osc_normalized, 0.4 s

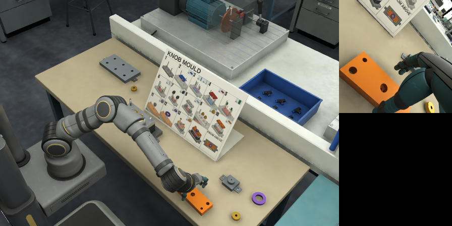R 308 -447 44, 0 0 -100, 100 -7 0, 77, tips 13 -5 104, 18 84 105, 3 84 105. Base. Camera -245 -883 1151, 49 50 -71, 71 -70 0

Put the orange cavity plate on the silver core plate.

[0.003, 0.005, -0.149, 0.000, 0.000, 0.000, -0.57, 0.001, 0.040, 0.001, 0.000, -0.040, 0.001, 0.000, -0.048, 0.000, 0.000, 0.000, 0.000]
